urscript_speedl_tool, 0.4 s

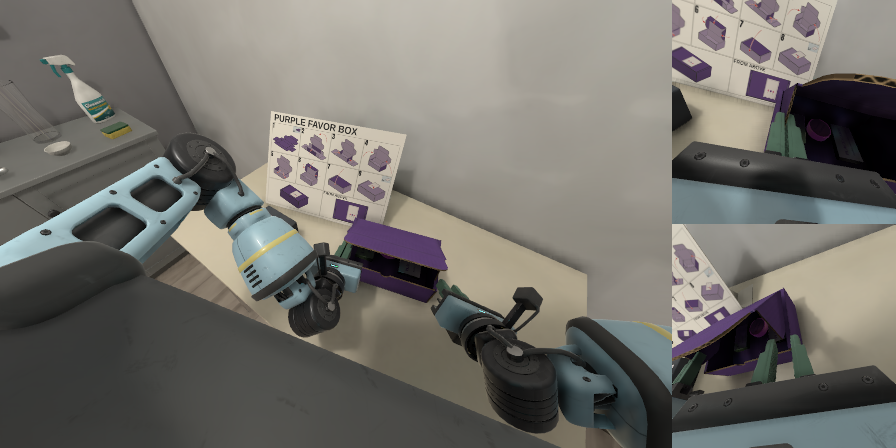R 235 446 198, 9 57 82, 91 29 -30, 20. L 28 468 321, 32 30 90, 95 -4 -32, 2. Base. Head 20 50. Camera 573, 0 77 64, 100 0 0

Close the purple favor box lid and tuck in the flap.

speedl(in_tool([0.032, 0.045, -0.040, 0.64, -0.78, 0.75]), a=5) # right
rq_move(197) # right
speedl(in_tool([0.000, 0.000, 0.000, 0.00, 0.00, 0.00]), a=5) # left
rq_move(255) # left
set_base([0.000, 0.000, 0.000])
set_head([0.00, 0.00])
